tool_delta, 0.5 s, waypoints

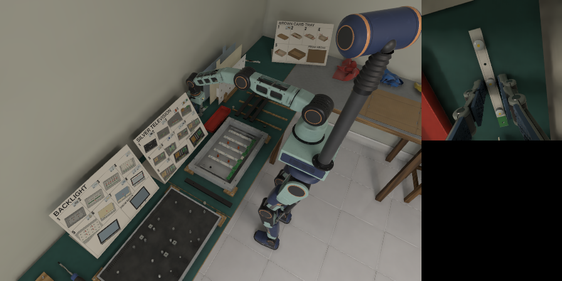R -74 1213 1273, 7 99 12, -85 0 53, 24. Base. Camera 1226, 0 76 65, 100 0 0

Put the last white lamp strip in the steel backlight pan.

R500500501500500500476 B500500500
